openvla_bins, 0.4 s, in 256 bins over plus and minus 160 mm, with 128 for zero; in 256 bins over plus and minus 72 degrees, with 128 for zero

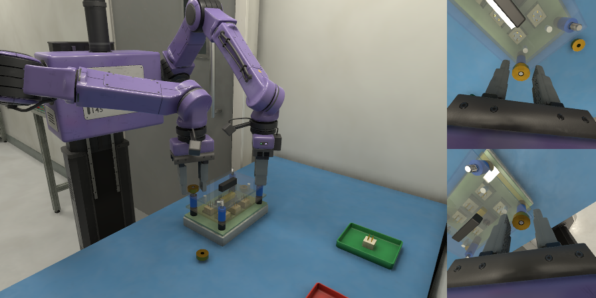R -74 91 745, -1 94 35, -94 11 -33, 39. L 97 72 804, -1 94 35, 6 -34 94, 39. Base. Camera 457, 1 -94 -35

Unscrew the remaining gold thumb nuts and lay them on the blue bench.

128 128 128 127 214 160 105 128 128 128 127 214 160 106 128 128 128
